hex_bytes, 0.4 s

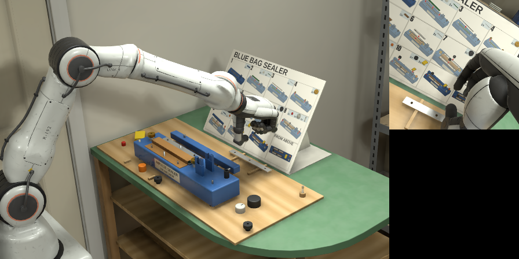R 131 860 1674, 3 97 22, 78 -17 61, 19, tips 23 37 156, 24 92 157, 9 62 105, -14 58 94, -31 55 85. Base. Camera 960, -2 44 90, 100 5 0

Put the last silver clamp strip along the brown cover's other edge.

8137908E991E6C082BDF07FB7CC7EE8097BD7EA8028037E58028037E380B80C7E6800800800
